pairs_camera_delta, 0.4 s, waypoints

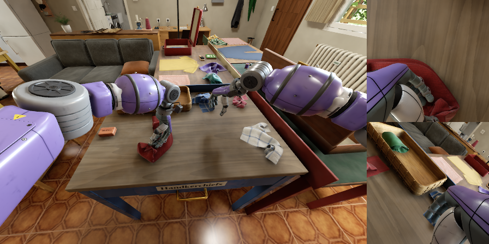R 154 -60 568, 0 71 71, -50 -62 61, 52, tips 15 13 124, 21 80 125, 4 81 125, -13 81 121. L -121 90 510, -57 82 -11, -33 -35 -88, 28, tips 15 -26 124, 22 -67 126, 4 -70 126, -14 -70 122. Base. Head -5 45. Camera 1267, 0 -71 -71

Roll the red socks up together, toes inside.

R: rotation rx=+0.0 ry=+0.5 rz=+0.5 grip=+1 thumb thumb_x=+0 thumb_y=+0 thumb_z=+0 index index_x=+0 index_y=+0 index_z=+0 ring ring_x=+0 ring_y=+0 ring_z=+1 | L: position x=+4 y=-7 z=-1 grip=+13 thumb thumb_x=+0 thumb_y=+7 thumb_z=+0 index index_x=-1 index_y=-7 index_z=-1 middle middle_x=+0 middle_y=-4 middle_z=-1 ring ring_x=+0 ring_y=-4 ring_z=+0 | base forward=+0 left=+0 turn_left=+0.0 | head pan=+0.0 tilt=+0.2
